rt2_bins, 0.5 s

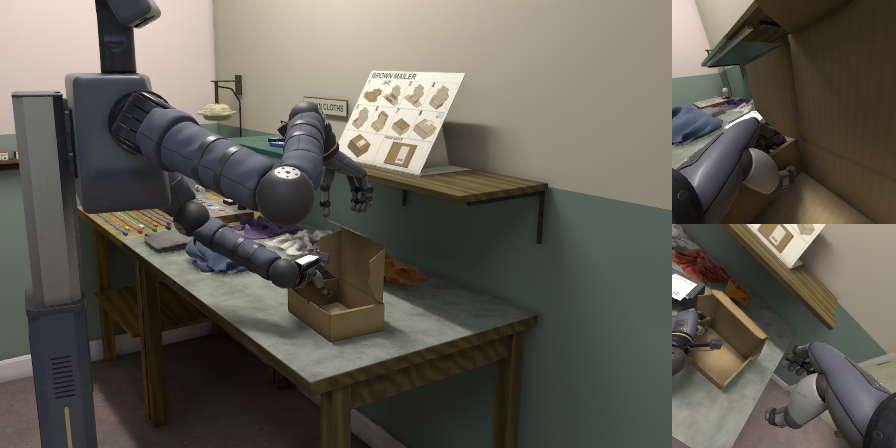R 469 -199 338, -1 -1 -100, 96 26 -1, 65, tips 15 7 124, 21 87 125, 4 87 125, -12 87 122, -27 89 109. L 569 100 43, 63 14 -77, -32 -85 -41, 23, tips 16 -31 123, 21 -67 125, 4 -70 125, -12 -70 121, -27 -72 109. Base. Camera -126 -1492 651, 40 89 -24, 91 -41 0

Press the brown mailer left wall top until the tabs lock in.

0 128 128 128 128 128 128 82 128 128 128 128 128 128 128 128 128 128 128 128 128 128 128 133 131 117 130 111 121 178 127 128 128 128 129 127 128 128 127 128 128 128 128 128 128 128 128 128
